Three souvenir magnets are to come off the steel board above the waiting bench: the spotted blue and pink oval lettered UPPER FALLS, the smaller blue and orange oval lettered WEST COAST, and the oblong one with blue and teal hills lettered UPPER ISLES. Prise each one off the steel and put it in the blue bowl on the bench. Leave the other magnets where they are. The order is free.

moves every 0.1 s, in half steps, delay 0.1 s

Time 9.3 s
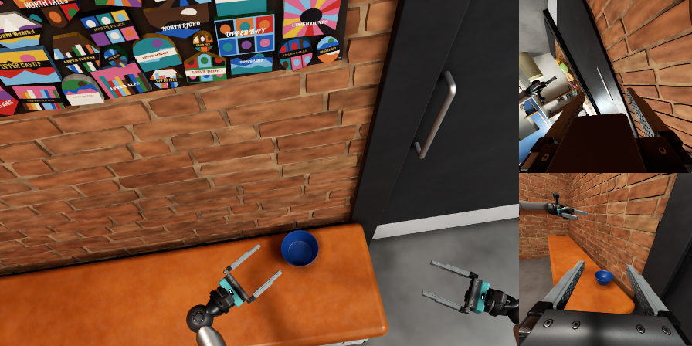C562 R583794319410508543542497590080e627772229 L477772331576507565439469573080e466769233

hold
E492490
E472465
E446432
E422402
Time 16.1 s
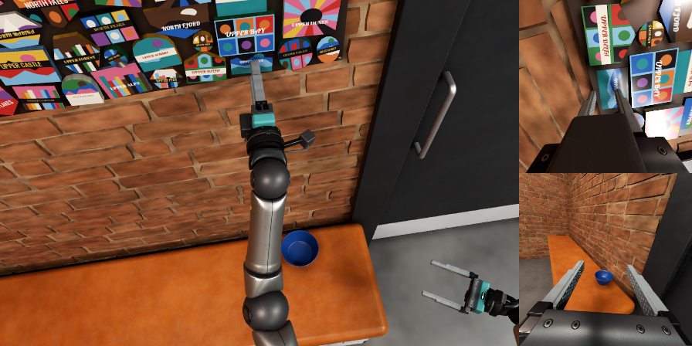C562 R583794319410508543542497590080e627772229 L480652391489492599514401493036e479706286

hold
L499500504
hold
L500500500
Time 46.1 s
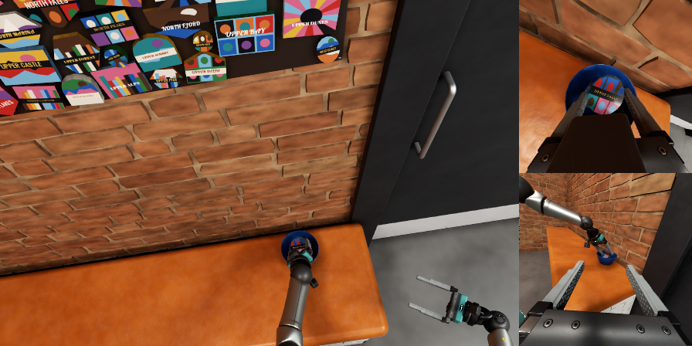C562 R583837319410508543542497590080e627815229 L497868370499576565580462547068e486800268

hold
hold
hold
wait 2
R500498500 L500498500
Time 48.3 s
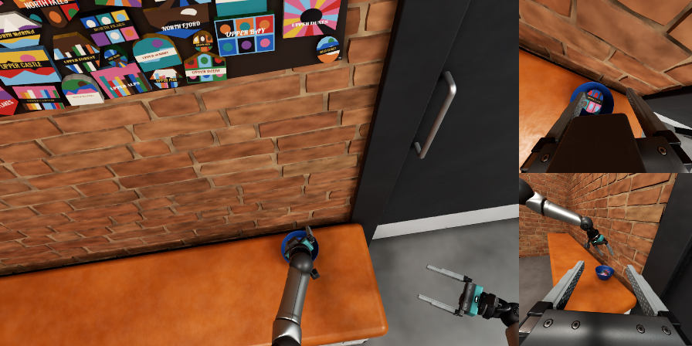C562 R583805319410508543542497590080e627785229 L497836370498576565580463547078e486770268

R500462500e500460500 L500462500e502460501
R500460500e500460500 L500462500e500460500
R500462500e500460500 L500462500e502458501
R500472500e495462503 L500470500e507458504
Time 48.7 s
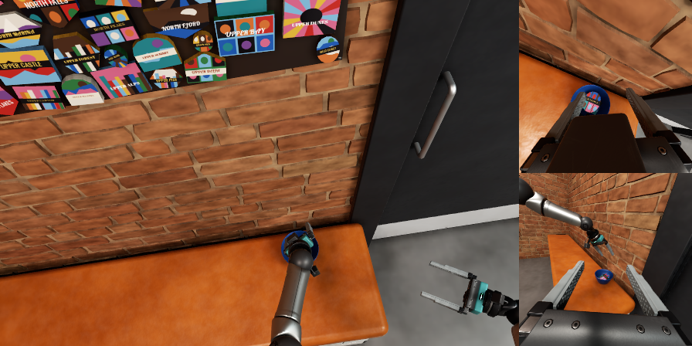C562 R583796319410508543542497590080e628776229 L497828370498576565580463547078e486761268

R500484500e495474503 L500482500e507470504
L500494500
hold
hold
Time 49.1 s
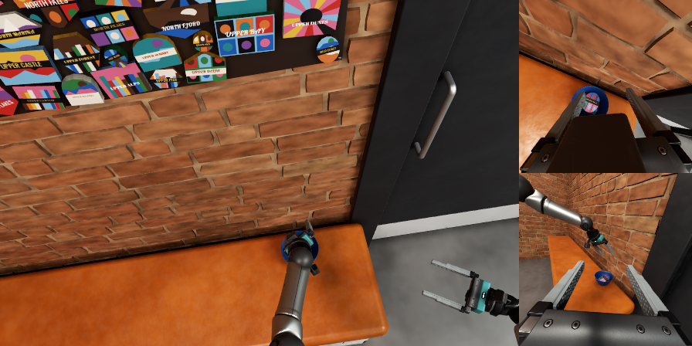C562 R583793319410508543542497590080e627770229 L497825370498576565580463547078e487755269

hold
hold
L503482503502500501500
L505464505504502501500
L507444506506502502500
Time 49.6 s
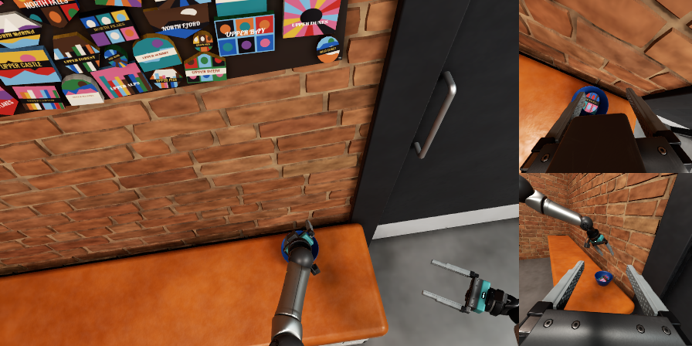C562 R583793319410508543542497590080e627771229 L497824370498576565580463547078e486756268

L509428507507502504500
L511410507511502505500
L512398508513504506500
L514392508513504506500
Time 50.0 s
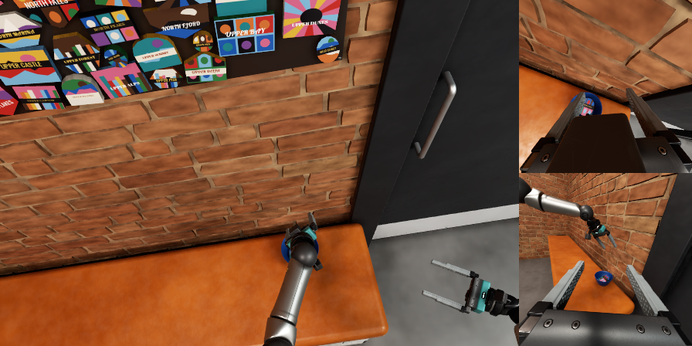C562 R583793319410508543542497590080e627771229 L499811372497573569582462543078e480756266

L514390508513502506500
L515388506513502506500e481480509
L515390506513504506500e482476514
L515394506513504506500e488476515
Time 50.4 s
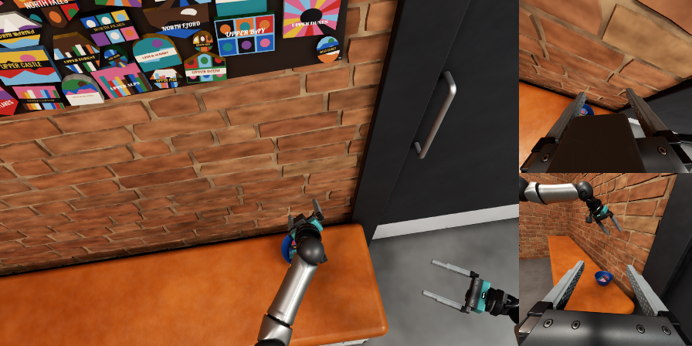C562 R583793319410508543542497590080e627771229 L502783373496564577585462537078e475753266

L515392504514502508478e493474517
L515392504514502508500
L515390504514504508500
L515390504513504506500
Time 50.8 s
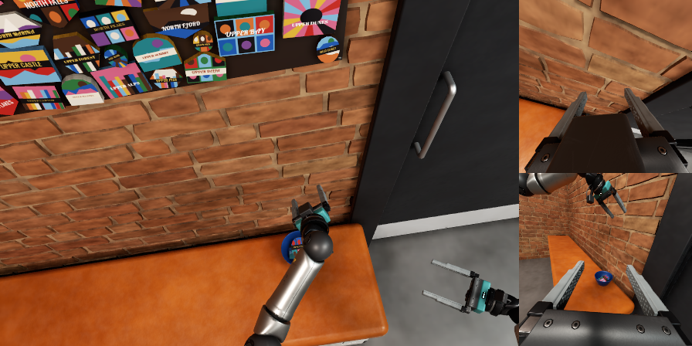C562 R583793319410508543542497590080e627770229 L505759374494555583587463531067e473747270

L515392504513502506500
L515392506514502508500e505460526
L513390506514502508500e505454528
L513392504514502508500e507454527
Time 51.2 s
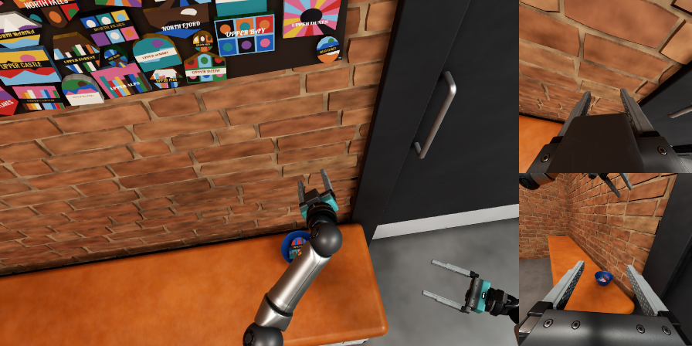C562 R583793319410508543542497590080e627770229 L508735375493546589590465525056e474740275

L515390504514502508500e511452526
L515390506514500508500e516450525
L512388508516500509500e514448523
L514392508516502509500e517448521
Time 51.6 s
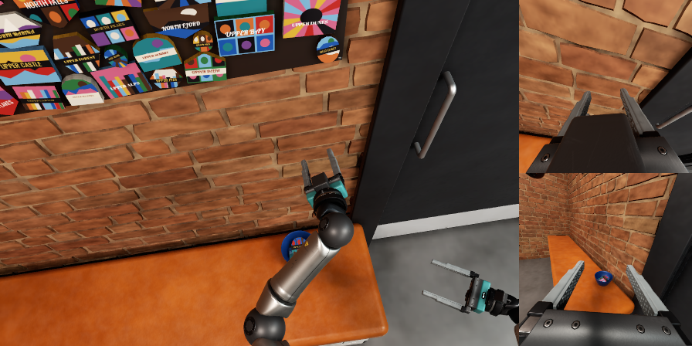C562 R583793319410508543542497590080e627770229 L511711375492535593592468521056e477729281

L514392508514502508500e519444520
L514388510514500508500e522436518
L513390512516500509500
L512390516518500509500
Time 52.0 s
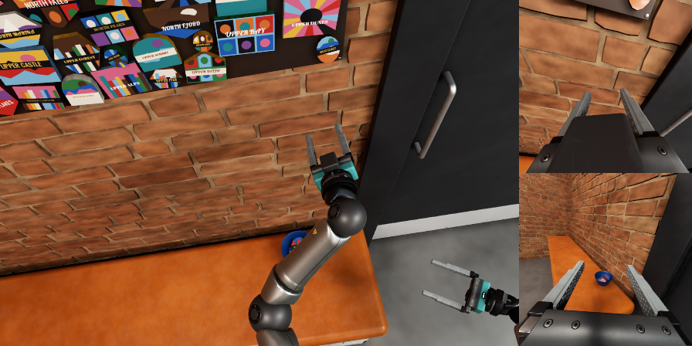C562 R583793319410508543542497590080e627771229 L514687377490524597594472517056e481716286

L511392520518500511500
L510392525518500511500
L507396533518500511500
L504416538516500509500
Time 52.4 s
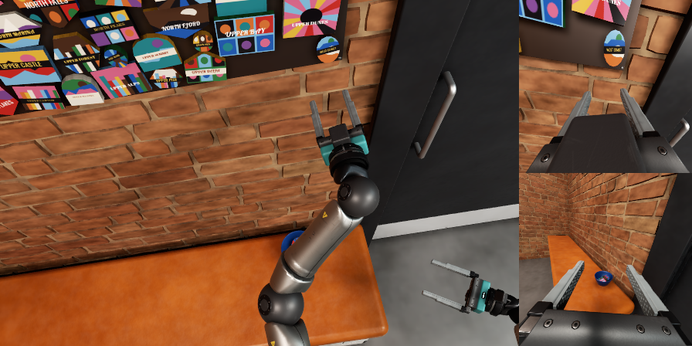C562 R583793319410508543542497590080e627771229 L517663382489511599596477513056e488702288

L501440540514500508500
L500466531
L498484522504500501500
L499494512
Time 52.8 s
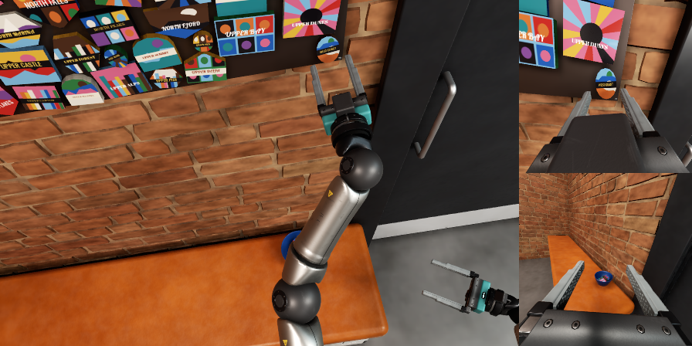C562 R583793319410508543542497590080e627771229 L518649390488501599598482512056e495692287

hold
hold
hold
L497500510
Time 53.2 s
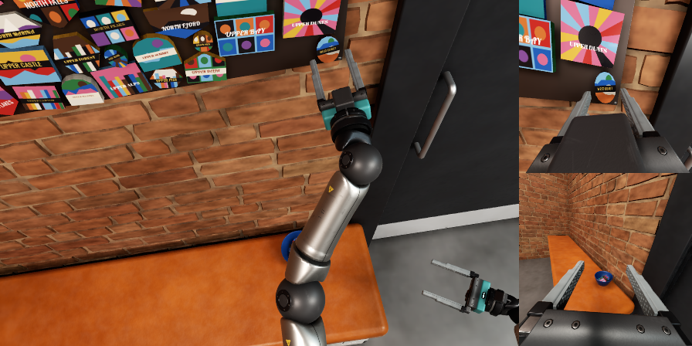C562 R583793319410508543542497590080e627771229 L518648391488500599598482511056e496691287

L497498520499500502500
L498496522
L499498520
L498500516
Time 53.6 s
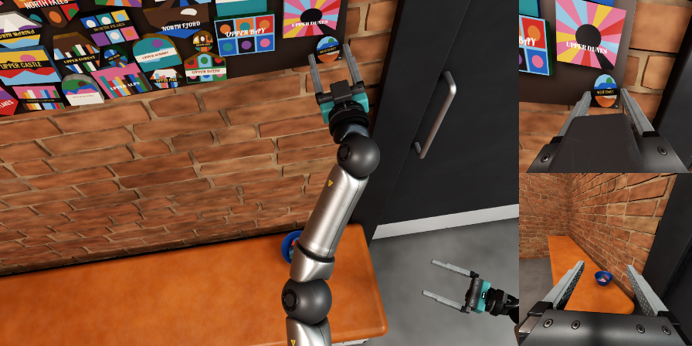C562 R583793319410508543542497590080e627771229 L517647395488500599598482511056e499688287

L499502510
L499500504
L499500502
hold
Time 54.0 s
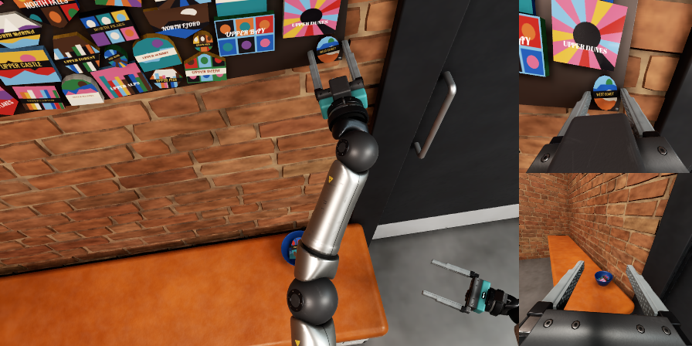C562 R583793319410508543542497590080e627771229 L517647397489500599598482511056e502686286

hold
hold
L500500500500500500460
L500500500500500500460
L500500500500500500460
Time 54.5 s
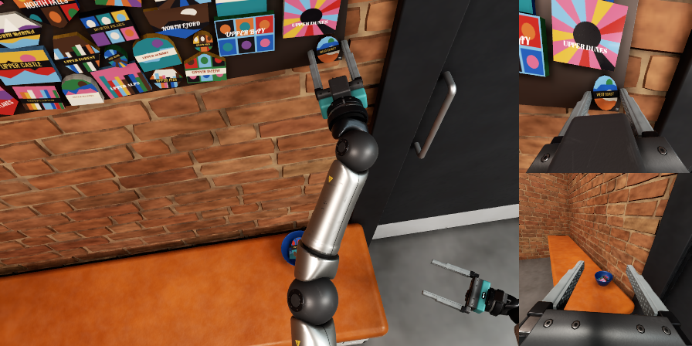C562 R583793319410508543542497590080e627771229 L517647397488500599598482511050e502686286

L500500500500500500460
L498500499500500500490
L500500500500500500490
L499500496498494499490
L501502488496482499500
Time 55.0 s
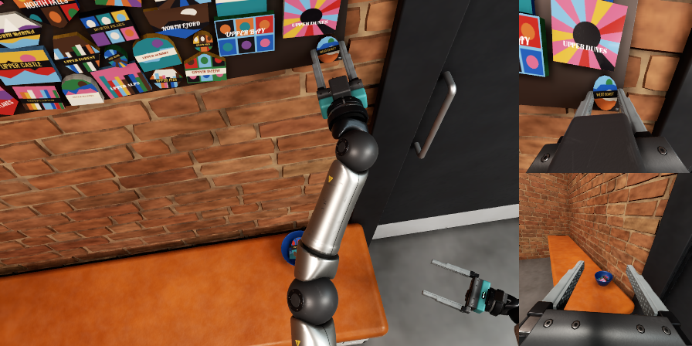C562 R583793319410508543542497590080e627771229 L517647397489500599598483511043e502686286

L504502476498480499500
L508504465
L502520457494498498500e456534509
L497542449488502499500e446540508
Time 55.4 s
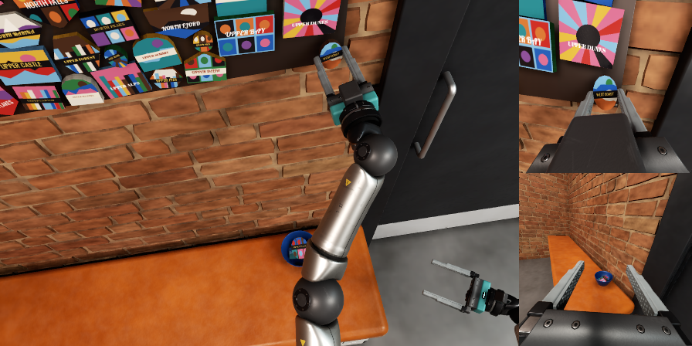C562 R583793319410508543542497590080e627770229 L518648393478501598596482521043e503687287

L497568449482504497500
L493594457477504494500
L487606463475504493500
L486610469474504495500
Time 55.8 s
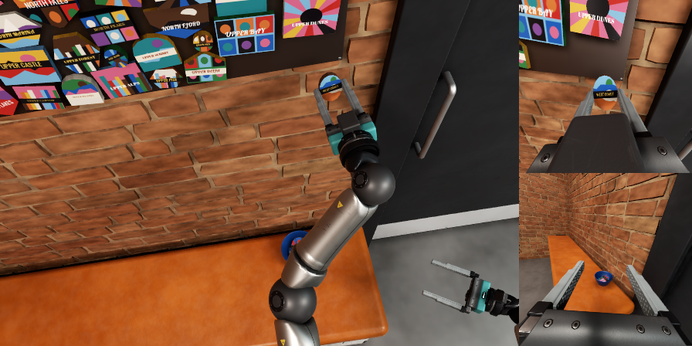C562 R583793319410508543542497590080e627771229 L517659383480511597596483522044e492698288

L484612475476504496500e462556494
L483614479476504496500e463556490
L483614481479504494500e466560487
L484612483479504494500e471560484
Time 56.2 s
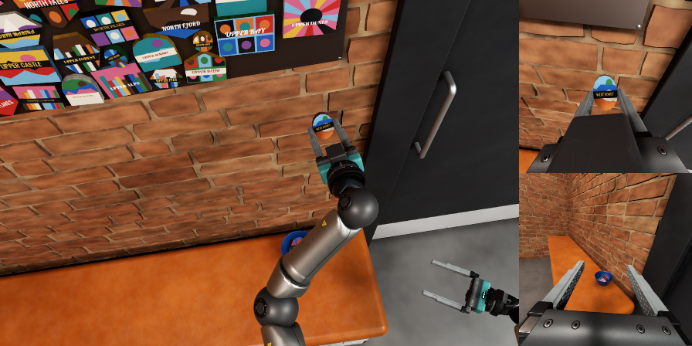C562 R583793319410508543542497590080e627770229 L513686376484531594596483522044e483712287

L483612485478502496500e474554482
L483610485480502497500
L483612487481504495500
L483608487481504495500
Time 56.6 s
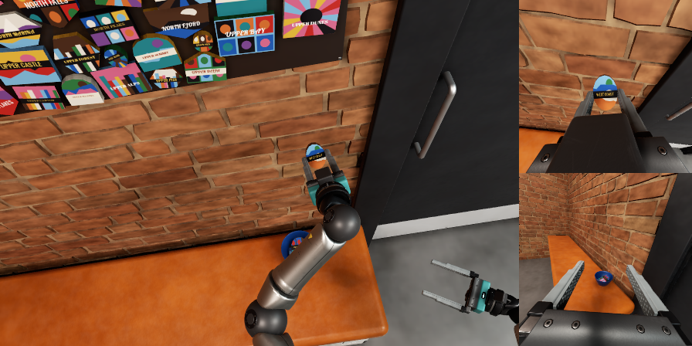C562 R583793319410508543542497590080e627771229 L510711372487546588596483523044e477724283

L482612489482502497500
L484610489482502497500
L484612489483504495500e481538472
L484610491483504495500e481534472
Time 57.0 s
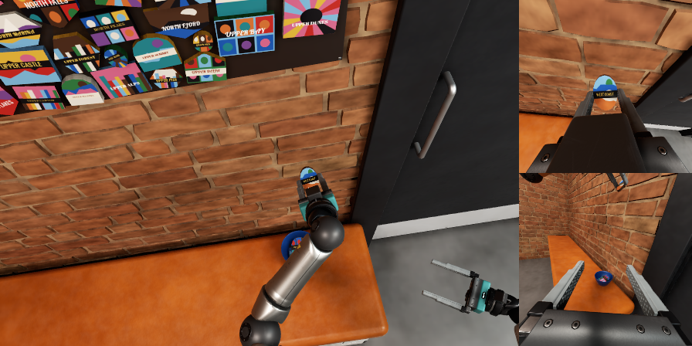C562 R583793319410508543542497590080e627771229 L506736370491558581596483523044e473736277

L484612491485502496500e489536474
L486612492484502498500
L486610492485502496500
L485608494487502496500
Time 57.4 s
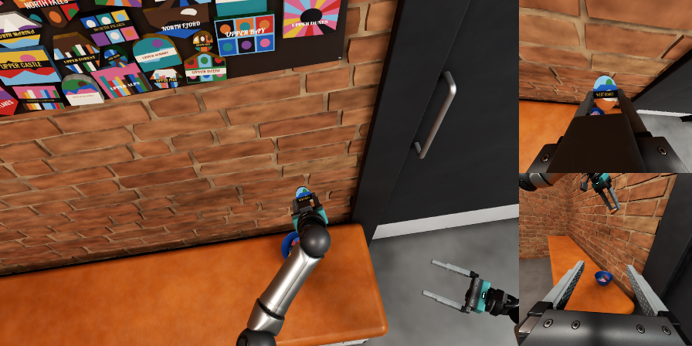C562 R583793319410508543542497590080e627771229 L503760368495568573596483523044e470743271

L487610496488502497500
L488608497488502497500
L488610497490502499500
L489608501
